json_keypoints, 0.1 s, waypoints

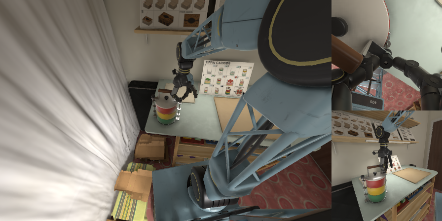R 528 -1 223, 0 0 -100, 30 -95 0, 20, tips 0 -23 176, 30 98 175, 0 19 177, -30 98 175. Base. Camera 17 190 697, 66 -12 -74, -18 -98 0
{"arm": {"points": [528.7, -0.4, 343.3, 522.2, 17.9, 223.2, 534.0, -19.8, 223.4], "thumb": [0.0, -23.5, 175.8], "index": [30.3, 98.2, 175.4], "middle": [0.0, 19.3, 177.4], "ring": [-30.3, 98.0, 175.4]}, "base": [0.0, 0.0, 0.000]}

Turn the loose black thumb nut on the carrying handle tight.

{"arm": {"points": [529.7, -1.1, 344.0, 522.6, 15.6, 223.9, 535.7, -18.9, 224.1], "thumb": [0.0, -23.5, 174.8], "index": [30.3, 99.0, 174.9], "middle": [0.0, 20.3, 177.4], "ring": [-30.3, 97.9, 175.5]}}
